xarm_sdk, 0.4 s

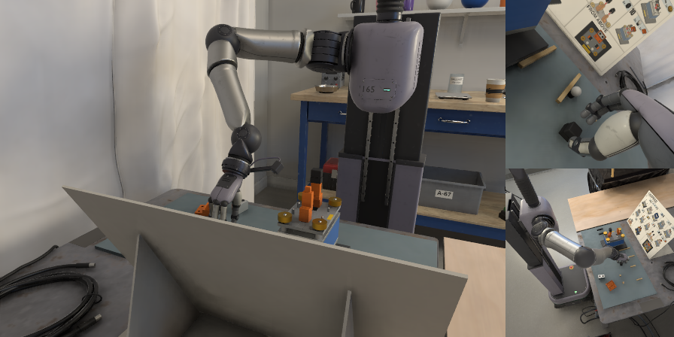R 483 -234 781, 0 -1 -100, 100 -7 0, 28, tips 13 19 105, 20 59 106, 6 59 105, -8 34 55. Base. Camera 1098 141 1146, -85 -43 -31, -45 89 0
arm.set_servo_cartesian([483.1, -233.5, 780.5, 179.9, 0.3, 85.9])
arm.set_gripper_position(296)
arm.move_thumb(12.6, 18.8, 104.7)
arm.move_index(19.5, 59.5, 105.7)
arm.move_middle(5.6, 59.4, 105.3)
arm.move_ring(-8.3, 34.1, 55.0)
base.move(0.0, 0.0, 0.0)

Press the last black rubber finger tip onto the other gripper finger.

arm.set_servo_cartesian([483.4, -232.8, 759.3, 180.3, -0.2, 86.4])
arm.set_gripper_position(297)
arm.move_thumb(13.0, 19.4, 104.7)
arm.move_ring(-8.3, 34.2, 54.4)
base.move(0.0, 0.1, 0.0)
